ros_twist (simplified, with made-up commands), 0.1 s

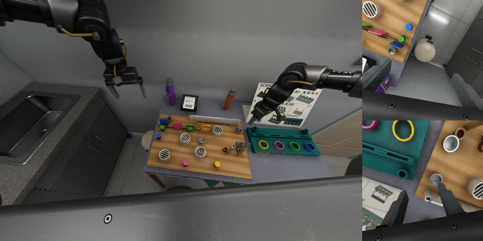R 482 -449 155, 0 0 -100, -40 92 0, 55. L 542 189 337, 0 0 -100, 0 100 0, 110. Base. Camera 123 -5 713, 57 -4 -82, -8 -100 0

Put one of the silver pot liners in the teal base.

right_twist: {linear: {x: 0.028, y: 0.100, z: -0.206}, angular: {x: 0.00, y: 0.00, z: 0.00}}
right_gripper: {position: 0.054}
left_twist: {linear: {x: 0.000, y: 0.000, z: 0.000}, angular: {x: 0.00, y: 0.00, z: 0.00}}
left_gripper: {position: 0.110}
cmd_vel: {linear: {x: 0.000, y: 0.000}, angular: {z: 0.00}}
